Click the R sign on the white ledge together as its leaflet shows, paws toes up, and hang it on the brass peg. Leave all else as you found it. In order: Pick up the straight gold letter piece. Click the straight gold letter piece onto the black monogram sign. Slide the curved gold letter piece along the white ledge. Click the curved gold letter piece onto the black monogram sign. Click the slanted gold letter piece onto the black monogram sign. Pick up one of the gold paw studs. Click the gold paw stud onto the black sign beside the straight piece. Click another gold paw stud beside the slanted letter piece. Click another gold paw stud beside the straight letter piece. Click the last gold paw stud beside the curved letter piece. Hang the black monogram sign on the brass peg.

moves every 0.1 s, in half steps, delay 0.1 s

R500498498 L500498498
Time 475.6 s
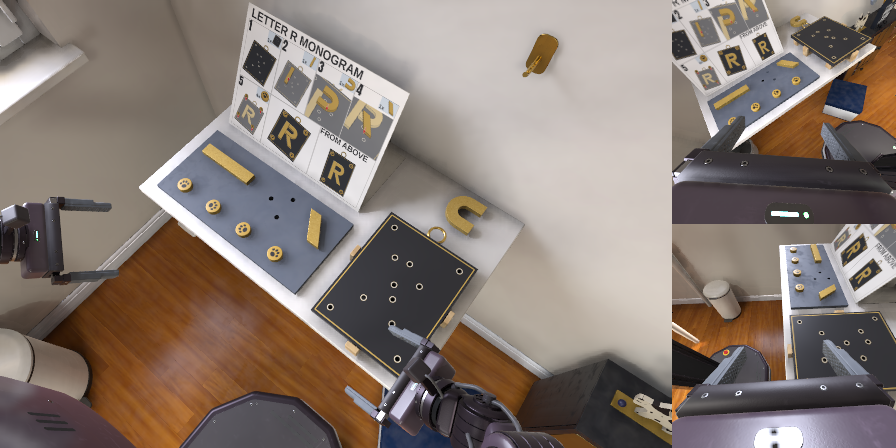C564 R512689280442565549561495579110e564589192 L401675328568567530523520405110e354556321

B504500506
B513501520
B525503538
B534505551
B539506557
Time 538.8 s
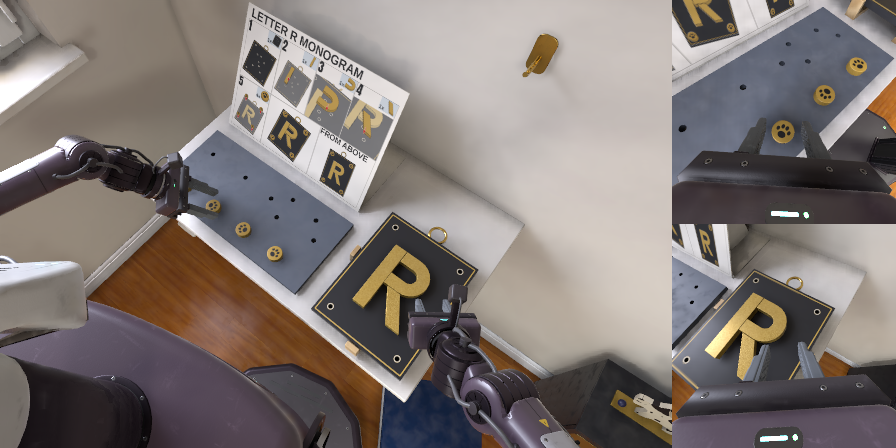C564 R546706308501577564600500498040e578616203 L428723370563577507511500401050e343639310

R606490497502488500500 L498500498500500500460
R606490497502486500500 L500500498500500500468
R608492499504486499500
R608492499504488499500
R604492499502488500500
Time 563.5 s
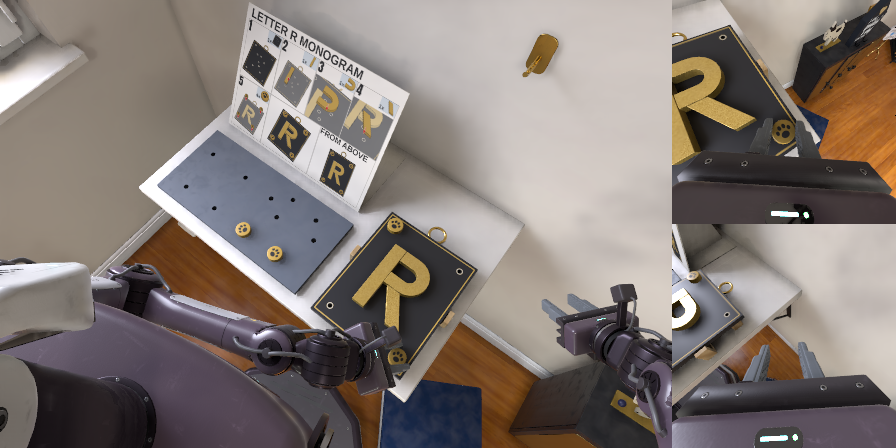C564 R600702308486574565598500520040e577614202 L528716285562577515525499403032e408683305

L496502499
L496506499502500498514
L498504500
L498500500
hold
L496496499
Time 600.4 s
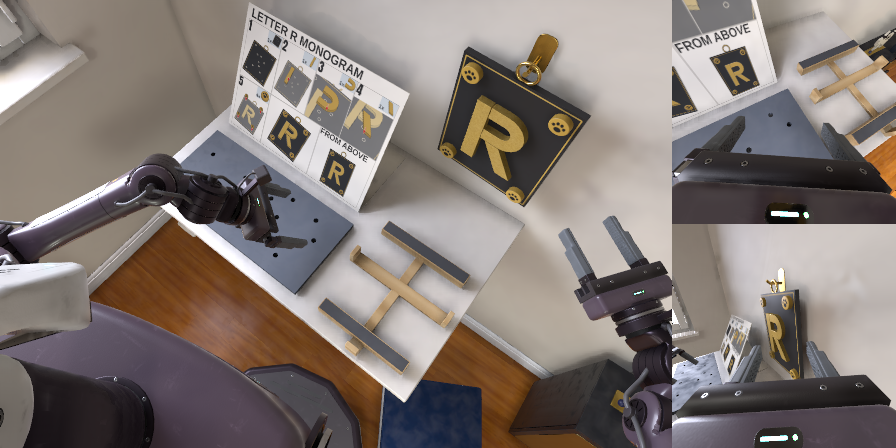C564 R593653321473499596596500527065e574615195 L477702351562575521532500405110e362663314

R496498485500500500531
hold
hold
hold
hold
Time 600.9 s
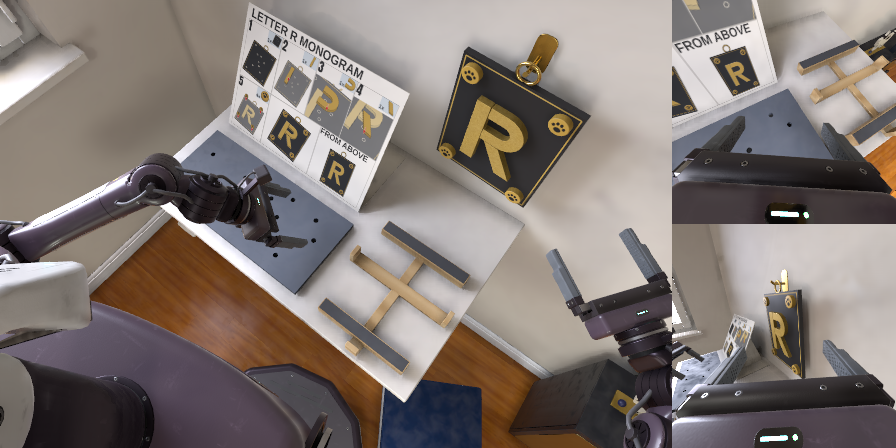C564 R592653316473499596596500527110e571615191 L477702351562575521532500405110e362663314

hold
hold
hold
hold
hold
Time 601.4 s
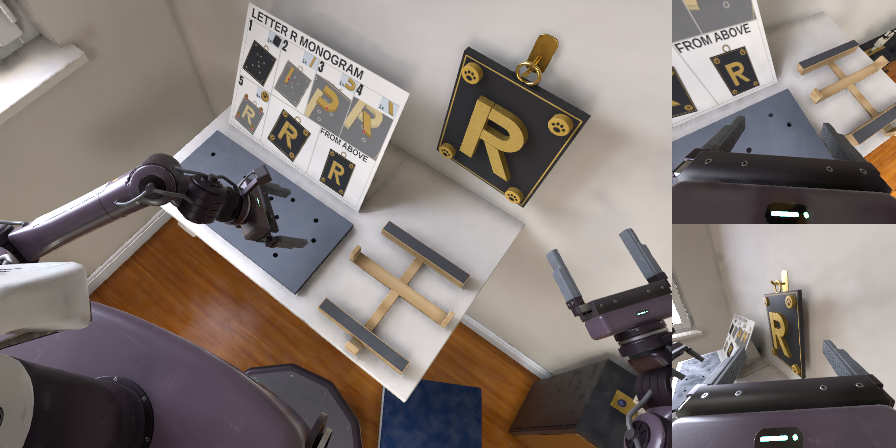C564 R592653316473499596596500527110e571615191 L477702351562575521532500405110e362663314

hold
hold
hold
hold
hold
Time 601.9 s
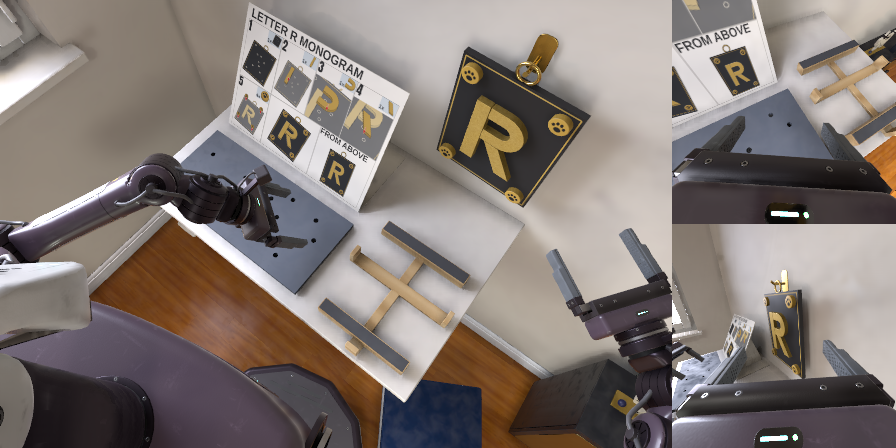C564 R592653316473499596596500527110e571615191 L477702351562575521532500405110e362663314

done
